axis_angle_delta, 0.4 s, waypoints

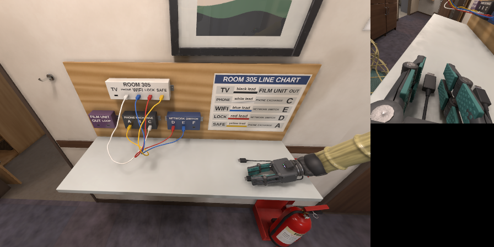R 465 -349 30, 13 93 -33, 99 -14 0, 34. Head -7 36. Camera 136 -11 574, 80 -10 -59, -13 -99 0

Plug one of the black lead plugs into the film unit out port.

position: 0.0 -0.1 -0.1; rotation: -0.99 0.15 0.00 0.8; gripper: 2.4
